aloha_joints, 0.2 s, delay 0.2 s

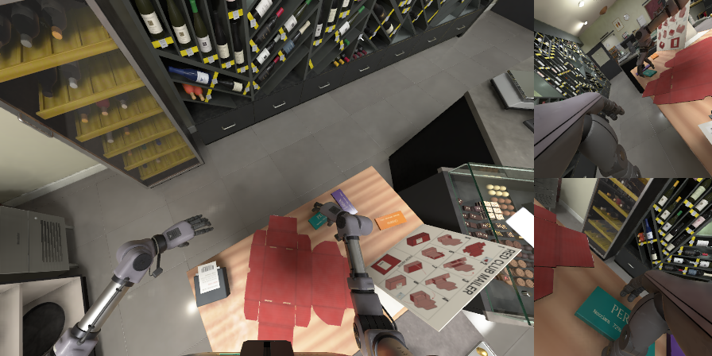R joints -7 11 93 37 -57 -46, 403 -272 901, 0 0 -100, 79 62 0, 82, tips 15 -2 125, 25 96 126, 5 96 125, -11 40 66, -27 37 60. L joints -34 45 123 74 -42 -51, 300 281 1027, 14 -20 -97, -56 80 -24, 96, tips 15 12 123, 26 -105 124, 5 -106 125, -16 -106 122, -40 -102 103. Torso joints 695. Base. Head 0 66. Camera 219 0 1785, 41 0 -91, 0 -100 0
[-0.595, 0.780, 2.154, 1.291, -0.735, -0.899, 1.00, 0.015, 0.012, 0.123, 0.026, -0.105, 0.124, 0.005, -0.106, 0.125, -0.016, -0.106, 0.122, -0.040, -0.102, 0.103, -0.128, 0.196, 1.617, 0.650, -1.003, -0.808, 0.86, 0.015, -0.002, 0.125, 0.025, 0.096, 0.126, 0.005, 0.096, 0.125, -0.011, 0.040, 0.066, -0.027, 0.037, 0.060, 0.695, 0.000, 0.000, 0.000, 0.001, 1.153]

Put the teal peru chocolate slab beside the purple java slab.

[-0.595, 0.781, 2.154, 1.292, -0.735, -0.899, 1.00, 0.015, 0.012, 0.123, 0.026, -0.105, 0.124, 0.005, -0.106, 0.125, -0.016, -0.106, 0.122, -0.040, -0.102, 0.103, -0.125, 0.193, 1.601, 0.652, -0.992, -0.818, 0.86, 0.015, -0.002, 0.125, 0.025, 0.096, 0.126, 0.005, 0.096, 0.125, -0.011, 0.040, 0.065, -0.027, 0.038, 0.060, 0.695, 0.000, 0.000, 0.000, -0.001, 1.153]
